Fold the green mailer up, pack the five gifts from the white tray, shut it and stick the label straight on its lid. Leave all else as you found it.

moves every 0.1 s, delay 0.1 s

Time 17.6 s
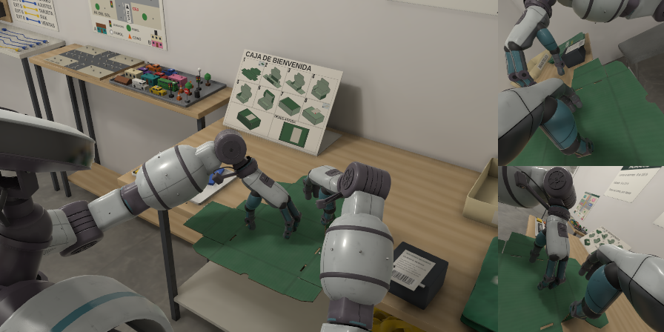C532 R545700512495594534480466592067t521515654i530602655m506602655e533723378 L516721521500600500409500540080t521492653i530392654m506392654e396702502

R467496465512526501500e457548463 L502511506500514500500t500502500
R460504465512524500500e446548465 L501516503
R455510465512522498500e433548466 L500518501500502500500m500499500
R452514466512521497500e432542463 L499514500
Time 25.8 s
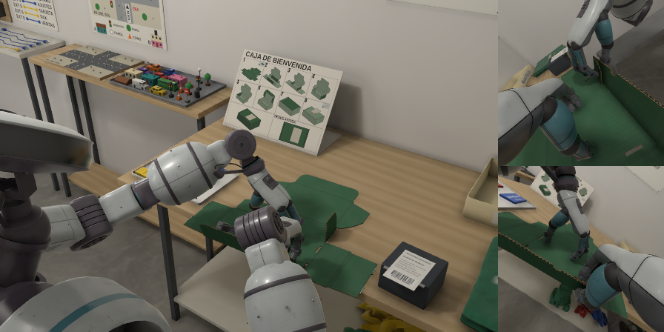C532 R523721485508599512554485583007t521548650i530574653m506576652e532729362 L517724523501600500417501556084t519495653i529390654m506391654e399701502

Rt502508497i500491497m500499500
Rt502510497i500489497m500499500
R503501502499499502500t502513496i500487496m500498500
R505499502499499503500t502510497i499491498m500499500e505496500
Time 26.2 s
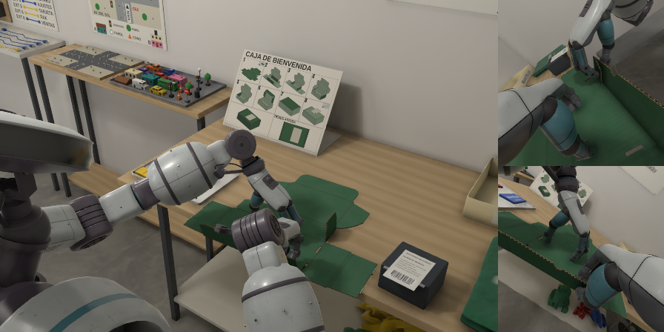C532 R523720485508599512554485583006t522548651i530574653m506574652e532729362 L517724523501600500417501556084t519495653i529390654m506391654e399701502

R507498501499500503500t501508498i499492498
R508497501499500503500t500504499i499495499
R509496500499500503500t499501499i500498499
R511495499500500503500t498501500i501500500
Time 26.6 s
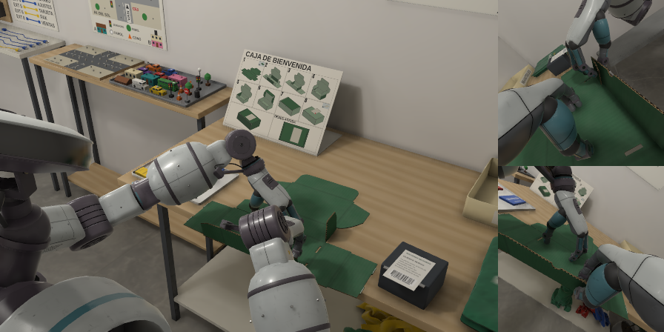C532 R525719485503599512555489583007t523546651i530573653m506574652e534728362 L517724523501600500417501556085t519495653i529389654m506391654e399701502

R512495498502500502500t499501499i501501500
R514496497503500501500
R515497495505500500500t499502499m500501500
R517497493507501499500t499501499i500500499m500502500
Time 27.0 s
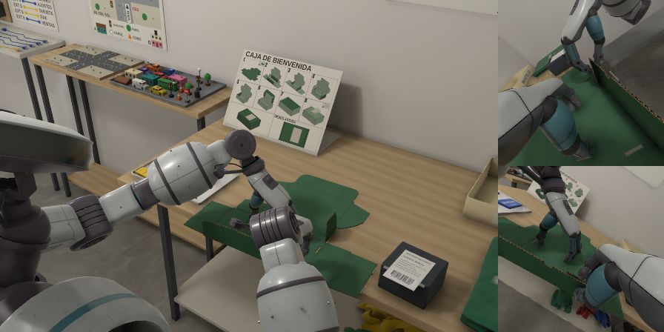C532 R530717484502599516555486582009t523545651i530575654m506574652e535727358 L517724523501600500417501556085t519495653i529390654m506391654e399701502

R517496490509501498500t499498499i500504499m500505500
R516496488509501497500t499498500i500502500m500502501
R514496485509501496500t499495500i500505500m500504501
R512495485509501495500t499489501i500508501m500508501
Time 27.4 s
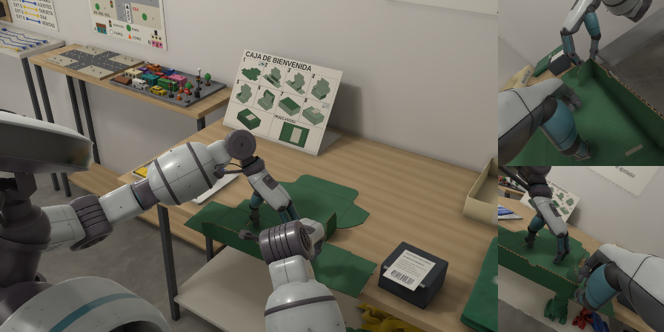C532 R536714478507596528555473579015t522543651i530578653m506578653e535729345 L517724523501600500417501556085t519495653i529390654m506391654e399701502

R508498490506500497500t499485502i500512501m500512501
Rt500484502i499513501m500514501
R501502502500500500500t500485501i499513501m500514501
R500502502t500488501i500511501m500511501
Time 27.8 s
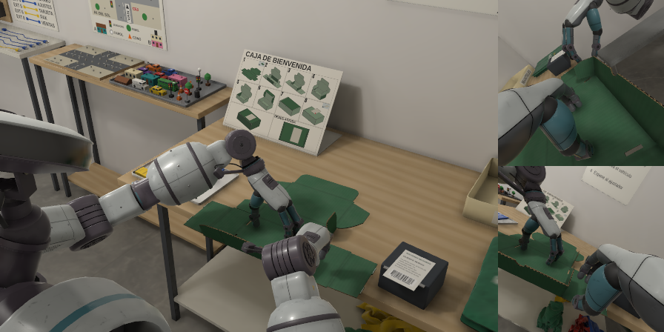C532 R538713476510594534554467577048t521525653i530593654m506593654e535729339 L517724523501600500417501556085t519495653i529390654m506391654e399701502

Rt500492500i500506500
Rm500502500
hold
R500500491500500499500t500499500i500501500
